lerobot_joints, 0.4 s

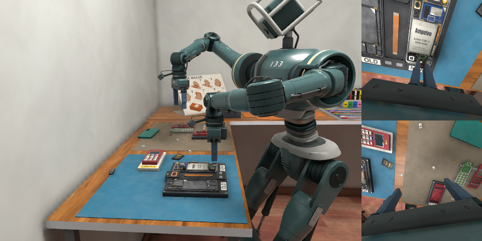R joints -19 121 20 122 -66 73 -141, 362 -324 199, 1 0 -100, 0 -100 0, 110. L joints 87 21 -101 114 -98 81 -113, 348 24 56, 1 0 -100, -45 -89 -1, 9. Torso joints 376. Base. Camera 756 898 429, -30 -92 -23, -95 32 -4
{"right_j1.pos": -19.2, "right_j2.pos": 121.1, "right_j3.pos": 19.7, "right_j4.pos": 121.6, "right_j5.pos": -65.7, "right_j6.pos": 72.9, "right_j7.pos": -141.3, "right_grip.pos": 100, "left_j1.pos": 87.2, "left_j2.pos": 20.7, "left_j3.pos": -100.7, "left_j4.pos": 113.6, "left_j5.pos": -97.5, "left_j6.pos": 80.6, "left_j7.pos": -112.8, "left_grip.pos": 8, "t1.pos": 376.2, "forward.pos": 0.0, "left.pos": 0.0, "turn_left.pos": 0.0}

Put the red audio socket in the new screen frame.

{"right_j1.pos": -19.2, "right_j2.pos": 121.1, "right_j3.pos": 19.7, "right_j4.pos": 121.6, "right_j5.pos": -65.7, "right_j6.pos": 72.9, "right_j7.pos": -141.4, "right_grip.pos": 100, "left_j1.pos": 85.8, "left_j2.pos": 17.3, "left_j3.pos": -101.4, "left_j4.pos": 112.4, "left_j5.pos": -99.0, "left_j6.pos": 80.0, "left_j7.pos": -110.7, "left_grip.pos": 7, "t1.pos": 376.2, "forward.pos": 0.0, "left.pos": 0.1, "turn_left.pos": 0.0}
